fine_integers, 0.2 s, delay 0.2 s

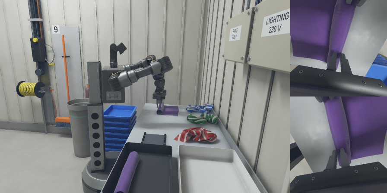R 439 -67 55, 0 0 -100, 96 -29 0, 13. L 483 65 55, 0 0 -100, -96 29 0, 13. Base. Camera 72 -1623 558, 15 96 -25, 99 -15 1
43938,-6705,5498,25211,18702,34,1258,48337,6530,5502,-18643,25251,-30,1325,0,0,0

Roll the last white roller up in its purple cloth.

46377,-7482,5262,25216,18697,-3,1271,50759,5796,5254,-18641,25262,15,1334,-5,0,-4
